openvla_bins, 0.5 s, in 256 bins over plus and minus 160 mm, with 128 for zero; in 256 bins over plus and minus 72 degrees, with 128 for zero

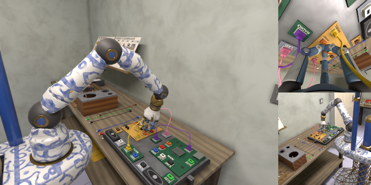R 42 203 900, -26 82 51, -78 -49 39, 1, tips 0 -9 147, 7 4 146, -8 5 147. Base. Camera 588, 2 -94 -33

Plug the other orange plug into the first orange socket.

126 129 131 128 128 128 0 128 128 128 128 128 128 128 128 128 128 128 128
